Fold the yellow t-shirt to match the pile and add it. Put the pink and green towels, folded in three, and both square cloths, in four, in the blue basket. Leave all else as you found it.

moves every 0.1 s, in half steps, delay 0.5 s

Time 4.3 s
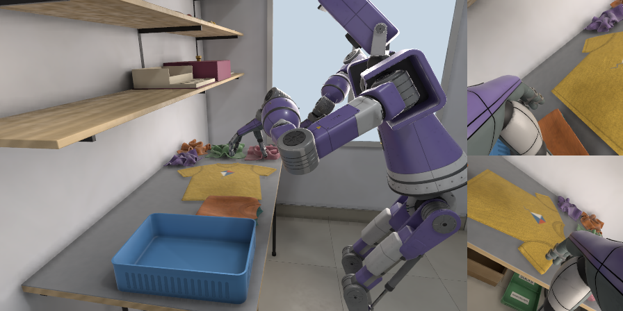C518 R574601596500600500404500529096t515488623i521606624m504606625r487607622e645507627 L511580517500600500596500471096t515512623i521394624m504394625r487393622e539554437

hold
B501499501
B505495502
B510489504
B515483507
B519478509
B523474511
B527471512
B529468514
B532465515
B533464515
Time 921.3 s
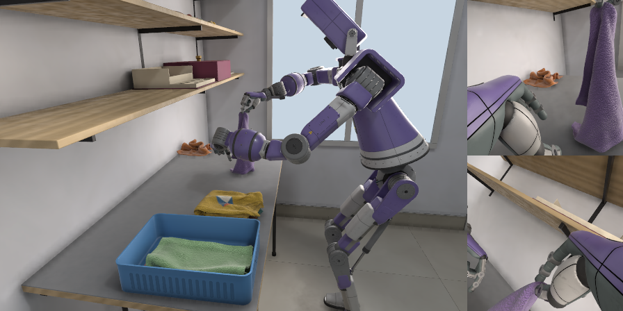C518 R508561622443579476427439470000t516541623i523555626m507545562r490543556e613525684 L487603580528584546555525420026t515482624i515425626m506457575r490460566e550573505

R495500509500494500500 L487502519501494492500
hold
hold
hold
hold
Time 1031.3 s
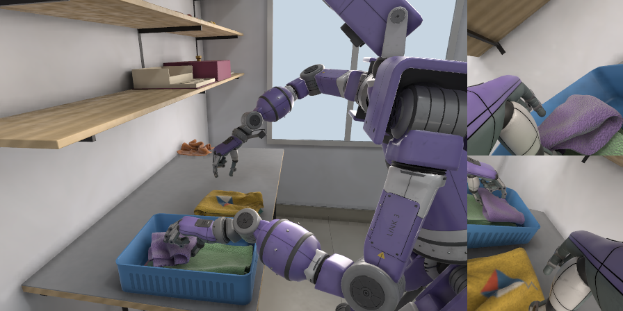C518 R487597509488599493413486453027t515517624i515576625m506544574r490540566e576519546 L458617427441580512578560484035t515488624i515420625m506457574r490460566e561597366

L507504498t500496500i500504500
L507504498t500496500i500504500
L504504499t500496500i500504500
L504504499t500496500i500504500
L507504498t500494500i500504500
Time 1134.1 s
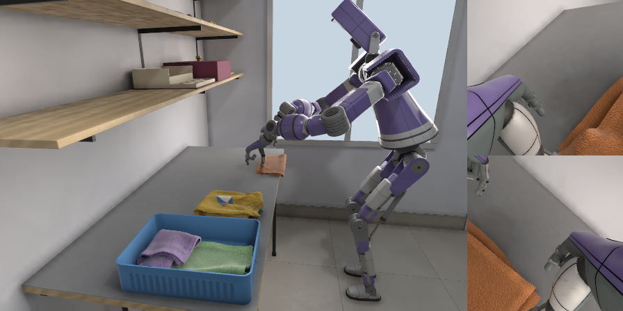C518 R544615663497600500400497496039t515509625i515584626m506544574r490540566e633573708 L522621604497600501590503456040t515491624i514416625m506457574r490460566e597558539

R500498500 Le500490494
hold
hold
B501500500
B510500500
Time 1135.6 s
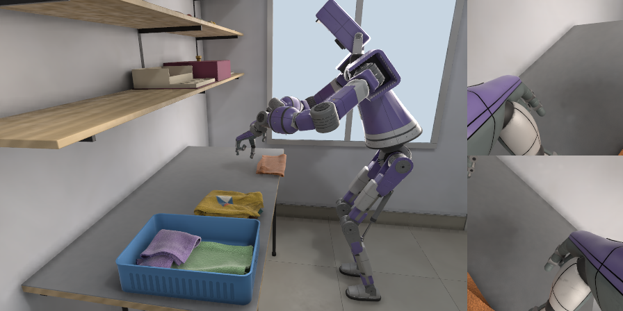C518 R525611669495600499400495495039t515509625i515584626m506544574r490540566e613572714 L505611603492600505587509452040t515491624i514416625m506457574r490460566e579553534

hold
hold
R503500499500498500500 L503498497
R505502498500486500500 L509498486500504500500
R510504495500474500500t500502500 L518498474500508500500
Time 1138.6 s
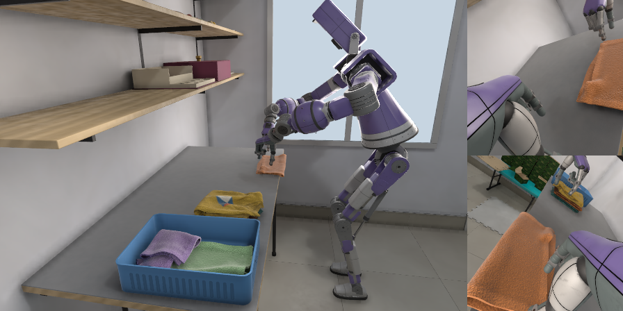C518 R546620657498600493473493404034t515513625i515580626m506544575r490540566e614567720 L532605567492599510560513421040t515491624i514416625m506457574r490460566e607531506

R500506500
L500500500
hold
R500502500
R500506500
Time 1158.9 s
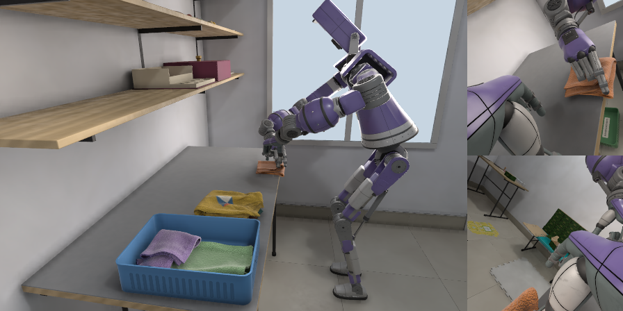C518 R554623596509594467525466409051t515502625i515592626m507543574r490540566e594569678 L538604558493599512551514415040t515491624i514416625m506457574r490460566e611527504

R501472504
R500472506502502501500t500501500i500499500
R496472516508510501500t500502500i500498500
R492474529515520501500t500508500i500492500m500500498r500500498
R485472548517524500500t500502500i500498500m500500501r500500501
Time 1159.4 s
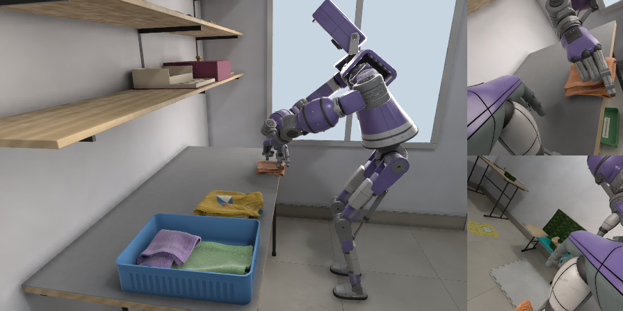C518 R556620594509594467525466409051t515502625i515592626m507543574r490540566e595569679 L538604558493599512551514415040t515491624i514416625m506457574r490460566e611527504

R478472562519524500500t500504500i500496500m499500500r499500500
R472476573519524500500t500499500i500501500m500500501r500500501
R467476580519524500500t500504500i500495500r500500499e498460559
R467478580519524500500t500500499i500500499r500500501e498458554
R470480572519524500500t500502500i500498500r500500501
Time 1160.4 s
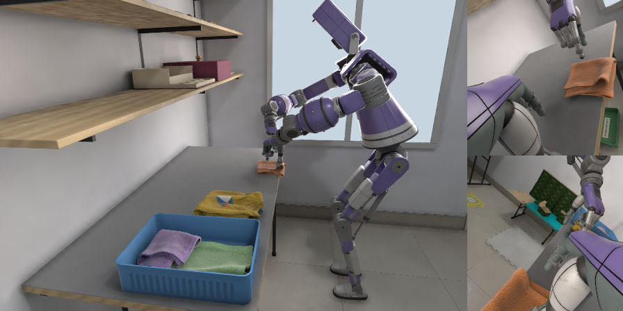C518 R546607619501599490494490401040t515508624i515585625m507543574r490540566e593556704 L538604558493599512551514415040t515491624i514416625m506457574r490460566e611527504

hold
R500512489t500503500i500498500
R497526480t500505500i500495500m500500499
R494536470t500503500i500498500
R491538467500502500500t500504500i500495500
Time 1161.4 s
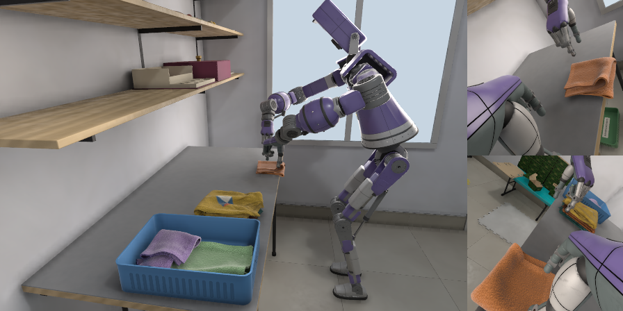C518 R542611622500600500481500402033t515513624i515580625m507543574r490540566e592556702 L538604558493599512551514415040t515491624i514416625m506457574r490460566e611527504

R497532486t500504500i500496500
R498526493t500504500
R499522497t500501500i500498500e500504494
R500520500t501507499i501492499m500500498r500500499e501502496
R500518500t500502500i500499500m499500500r500500501
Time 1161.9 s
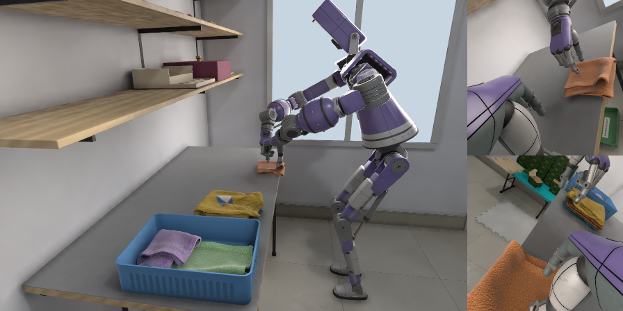C518 R540622615500600501480501402023t515519624i515572625m507543575r490540566e591561692 L538604558493599512551514415040t515491624i514416625m506457574r490460566e611527504

R500514500t500505499i500495499m500500499r500501500
R500512500t499499500i499504500m500500501r500500501
R500508500
R502504501i499505501
R504502499t500498501
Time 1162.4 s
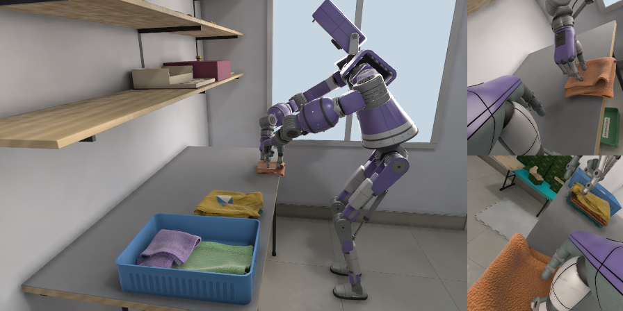C518 R539628614500600501480501402014t516526624i516565625m506543574r490540565e592563689 L538604558493599512551514415040t515491624i514416625m506457574r490460566e611527504

R509502499i499504501
R511502498
R514502497i500504501
R514502497t501497500i500504500
R513502498
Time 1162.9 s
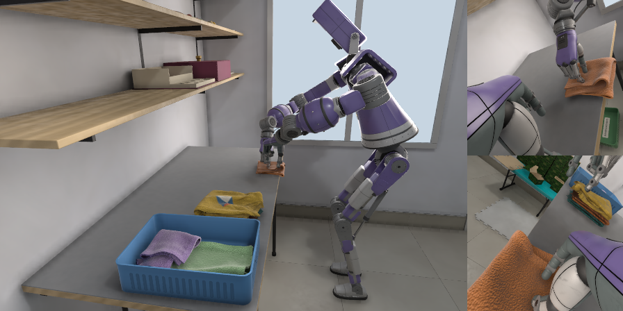C518 R540630614500600500480500402015t515526624i515568625m506543574r490540566e592563689 L538604558493599512551514415040t515491624i514416625m506457574r490460566e611527504

R513502498
R511502498t502498501
R507502498t501500500i500501500
R504500499t502507499i501493499m500500498r500500498
R503490499t502514497i502487497m500500497r500500497
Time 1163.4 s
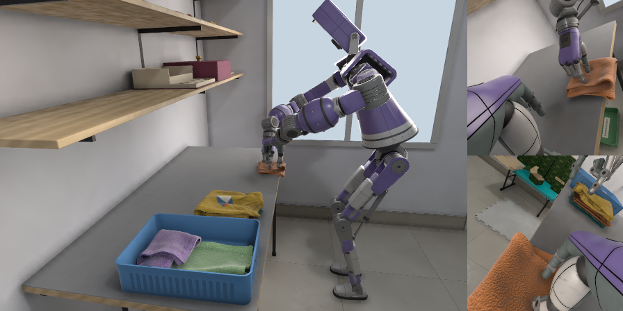C518 R543630613500600500480500402017t514524624i515570625m506543574r490540566e593564690 L538604558493599512551514415040t515491624i514416625m506457574r490460566e611527504

R500476500t502515496i502485496m500500497
R497464501t501509498i501491498m500500497r500500497
R497460501t500501500i500500501m500500497r500500497
R497464501t499486503i498512503m500500502r500500503
R497466501500502500500i498512503m500500505
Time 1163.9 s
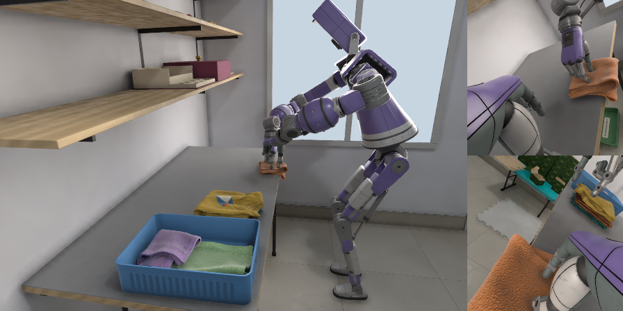C518 R544629613500600501480501402010t515529623i516565624m507543573r490540565e593564692 L538604558493599512551514415040t515491624i514416625m506457574r490460566e611527504

R497470508497506501500t499489502i499510502
R498476516496512501500i500503501e504488529
R501478532496514501500t500497500i500502500
R503480546495514502500t500499500
R505482557495514502500t500498500i500502500
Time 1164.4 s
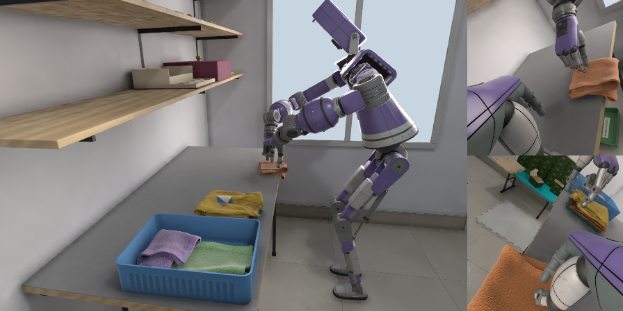C518 R544620613500600501479501402011t515528624i515566625m507543572r490540565e592560694 L538604558493599512551514415040t515491624i514416625m506457574r490460566e611527504

R505482568496514501500t500498500i500502500
R505482574496514501500t500498500i500502500
R505484580496514501500t500498500i500502500
R508486586497514501500e544484567
R508486586497514503500t500498500i500502500e547480564
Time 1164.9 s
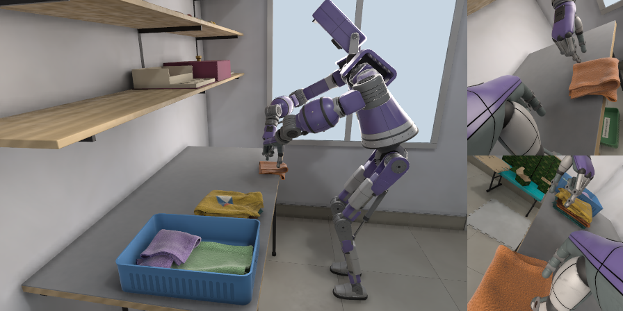C518 R544614623498600496467496406019t515523624i515571625m507543575r490540566e596558706 L538604558493599512551514415040t515491624i514416625m506457574r490460566e611527504

R506486583495516502500
R506488579496514501500t500498500i499502500
R506490572496514501500i500501500
R504490565496514501500t500498500i500502500
R505492553497514501500
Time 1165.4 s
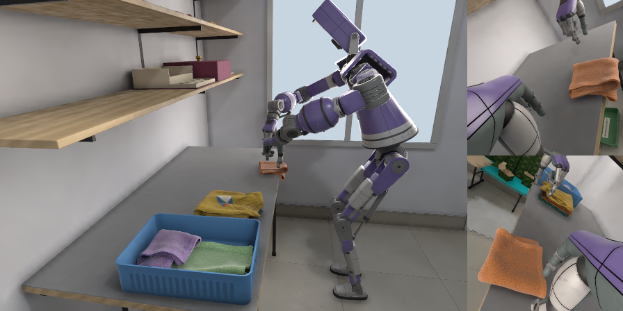C518 R546609644495600493455492411023t515520624i515573626m507543575r490540566e607555723 L538604558493599512551514415040t515491624i514416625m506457574r490460566e611527504

R504492542497514501500
R503496522497508501500
hold
R500500500
hold
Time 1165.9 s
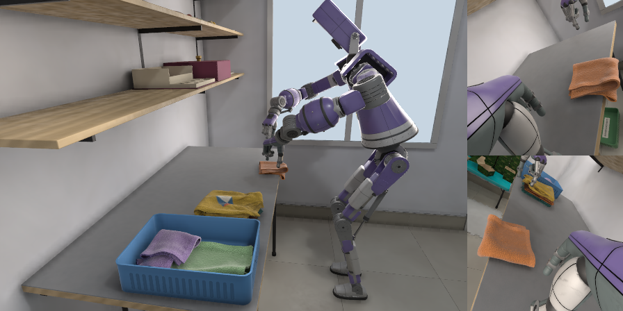C518 R547606662493599490444488418027t515518624i515576626m507543575r490540566e619552734 L538604559493599512551514415040t515491624i514416625m506457574r490460566e611527504

hold
L501500503
L505504510500502500500
L509510522501504498500
L512514536499506497500
L517516547499508496500
L521516554499508496500e489526507
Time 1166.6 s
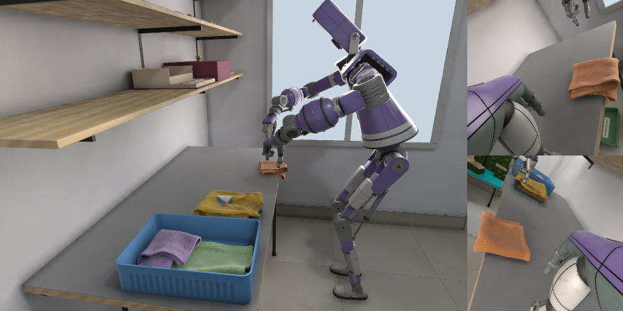C518 R547606665492599489441486420027t514518624i515577626m507543575r490540566e621551736 L538604558493599512551514415040t515491624i514416625m506457574r490460566e611527504

L525518560501508498500e493536508
L529520568503506499500e495540509
L530516570504504499500e499542508
L532512571506502500500e505550510
L531506568508498503500e514552509
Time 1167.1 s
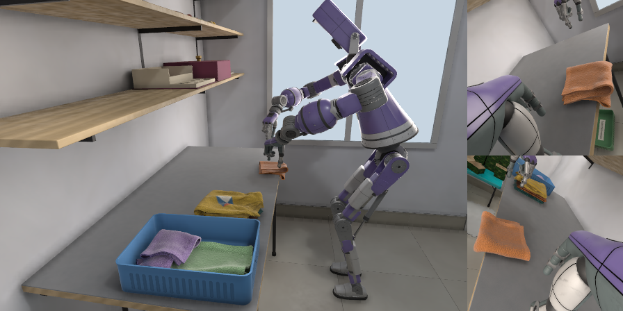C518 R547606665492599489441487420027t514518624i515577626m507543575r490540566e621551736 L541607567496599512547512413040t515491624i514416625m506457574r490460566e609531506

L530500564511492506500e522554510
L525492556513488507500e531552507
R500500500 L520486545514484509500e540552508
L514480533514478509500e549548507
L510476519516474510500e557544506
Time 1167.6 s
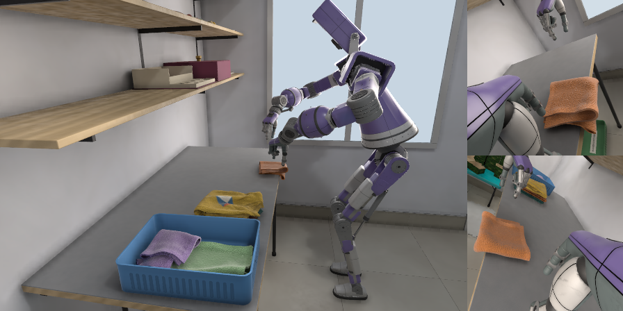C518 R547605665492599489441486420027t514518624i515577626m507543575r490540566e621551736 L549611586497599515544515411040t515491624i514416625m506457574r490460566e610543508

L506472502515472512500
L503470491512470513500
L500466481510470512500e564520504
L499468472509472512500e559508502
L499470468507474511500e557504501
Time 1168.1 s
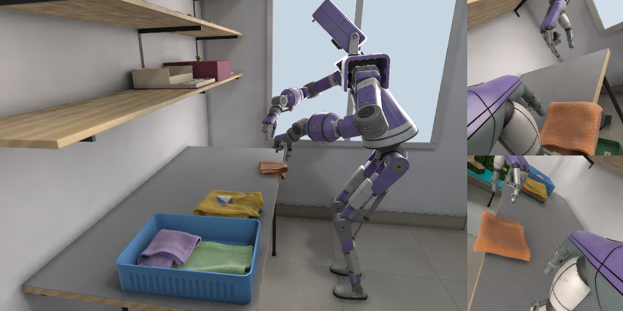C518 R547605665492599489441486420027t514518624i515577626m507543575r490540566e621551736 L554608598487596526555529421040t515491624i514416625m506457574r490460566e621556510

L500472464505476510500e554504504
L499474466503478510500e547502504
L500480470501482509500e539500503
L502484477502488507500e530498504
L501490485501492504500e520500503
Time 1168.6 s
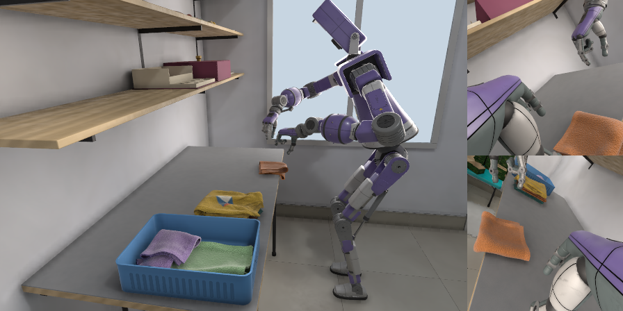C518 R547605665492599489441486420027t514518624i515577626m507543575r490540566e621551736 L554599594469590530569543442040t515491624i514416625m506457574r490460566e638561511

Le508500501
hold
L500500500
hold
hold
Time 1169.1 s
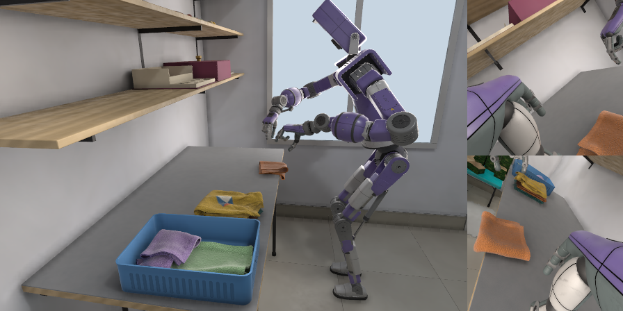C518 R547605665492599489441486420027t515518624i515577626m507543575r490540566e621551736 L554593586458587526574550455040t515491624i514416625m506457574r490460566e647561512

hold
L512510508504500506500t500501500i500498500
L526522516507498511500t500502500i500497500
L537530522508498513500t500503500i500496500
L542534526508500513500
L541536527508500513500t500503500i500497500
L542538530508500513500
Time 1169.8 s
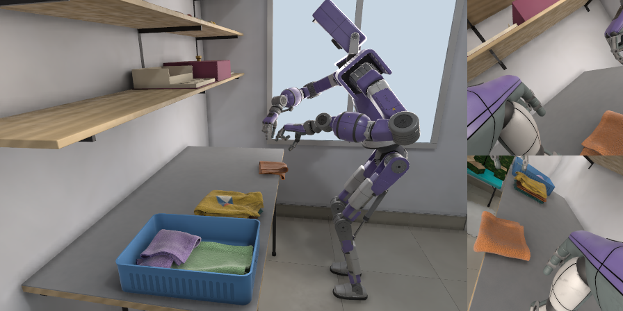C518 R547606665492599489441487420027t515518624i515577626m507543575r490540566e621551736 L554593586457586526574550455040t515491624i514416625m506457574r490460566e649562513

L544538531508500513500t500503500i500497500
L544540531508498513500t500503500
L540542529508498513500t500503500i501497500
L535542527508500513500t500503500
L525542524509500512500t500503500i500497500
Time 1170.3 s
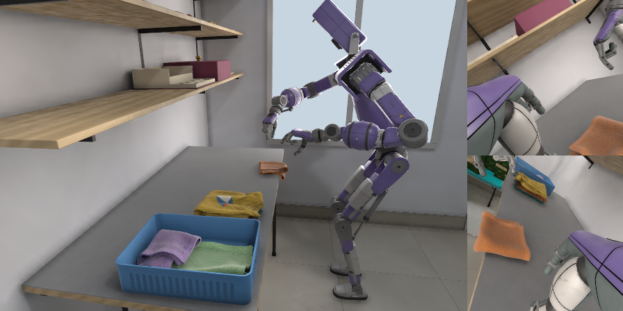C518 R547606665492599489441487420027t515518624i515577626m507543575r490540566e621551736 L564601593446578531567562460046t515495624i514411626m506457574r490460566e668571527

L520542520509500512500
L511540517508500513500t500503500i500497500
L505540517508500513500i500498500
L501542515508500513500t500503500i500497500
L501544515508500513500
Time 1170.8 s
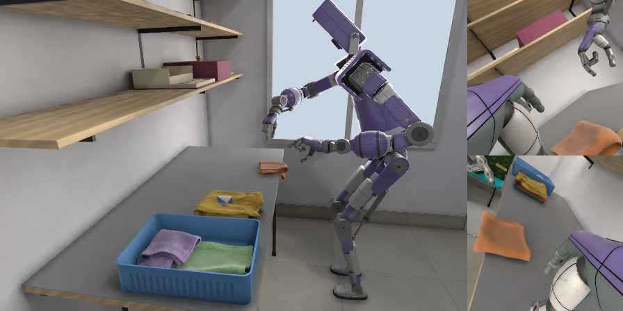C518 R547606665492599489441486420027t514518624i515577626m507543575r490540566e621551736 L574611601436568536559573466052t515499624i515408626m506457574r490460566e680575542

L499544515510500514500t500503500i500498500
L497544514510498514500i500498500
L497542514508498513500t500502500i500498500
L498538512508500513500t500502500i500498500
L497532509508500513500t500502500
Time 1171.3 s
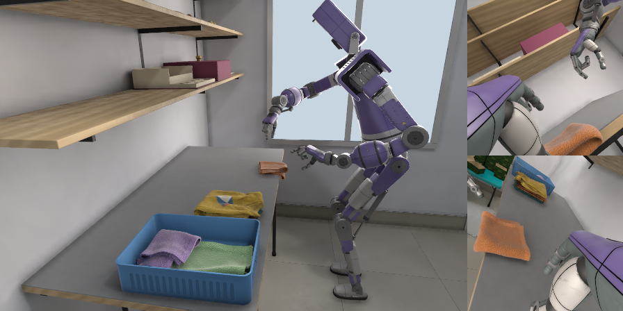C518 R547606665492599489441487420027t514518624i515577626m507543575r490540566e621551736 L576622606428556541549583472058t515503624i515403626m506457574r490460566e679581551

L498526506506498513500i500499500
L499514504504498508500
L499504502501500503500
L500500500
hold
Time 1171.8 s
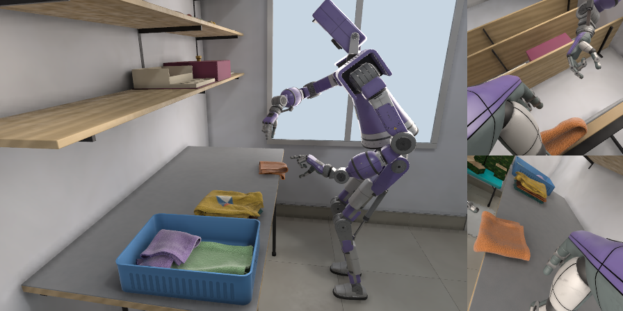C518 R547606665492599489441487420027t515518624i515577626m507543575r490540566e621551736 L575632609421542544537591480064t515507624i515399625m506457574r490460566e671589559

L496500499t500501500i500499500
L480500503502500505500e474510491
L460500505505500510500i500499500e450520491
L450500508505500510500e444522501
L450500510506500508500t500499500e452518510
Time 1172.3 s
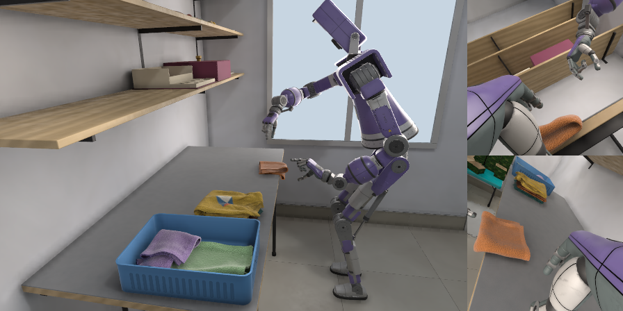C518 R547606665492599489441487420027t515518624i515577626m507543575r490540566e621551736 L575635610419537545533593482064t515508624i515399625m506457574r490460566e669590561

L452500510504500506500e455516514
L457500508503500503500t500497500i500501500e461514514
L461496507t500496501i500502501
L470494506t500491502i500507502m500500498r500500498
L483488505498500499500t500496500i500500499m500500501r500499500
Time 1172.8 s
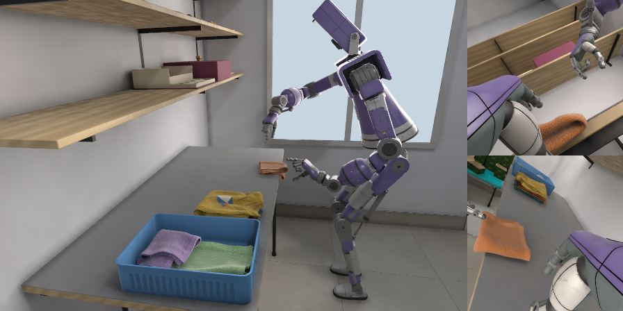C518 R547605665492599489441487420027t515518624i515577626m507543575r490540566e621551736 L566634611416531546527595485066t515509624i515399625m506457574r490460566e658595561

L494484500497500497500i500502499m500500501r500500501
L498484499496500494500t500500499r500500501
L498486499496500492500t500498499i500504499
L497488501496500492500t500496500i500504500
L500490500496500492500t500493500i500507500
